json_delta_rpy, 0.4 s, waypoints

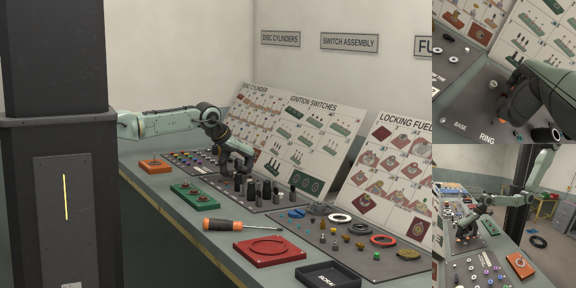R 208 -564 836, 14 2 -99, 10 -100 0, 4, tips 22 39 129, 24 71 131, 8 53 81, -13 49 72. Base. Camera -1456 63 1347, 92 -31 -22, -32 -95 -1

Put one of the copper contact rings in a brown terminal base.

{"arm": {"position": {"x": -10.6, "y": 37.4, "z": 29.0}, "grip": 0.00, "thumb": {"thumb_x": 0.7, "thumb_y": 6.9, "thumb_z": -3.1}, "index": {"index_x": 1.2, "index_y": -5.4, "index_z": -2.8}, "middle": {"middle_x": 0.0, "middle_y": 0.5, "middle_z": -4.5}, "ring": {"ring_x": 0.0, "ring_y": 1.5, "ring_z": -3.9}}, "base": {"forward": 0.2, "left": 0.0, "turn_left": 0.0}}
